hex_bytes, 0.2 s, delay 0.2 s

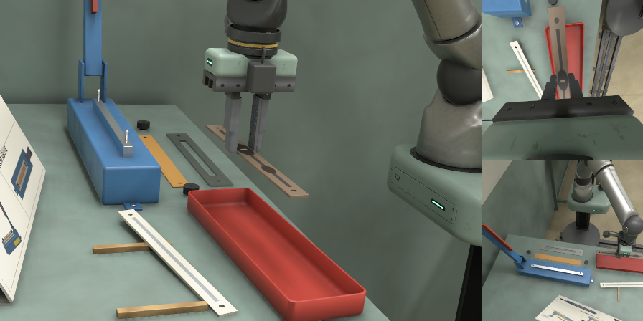R 29 288 967, 0 100 0, 92 0 38, 23. Camera 422, 3 31 95, 100 -9 0

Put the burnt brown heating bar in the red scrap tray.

7968199AC800800800FE3
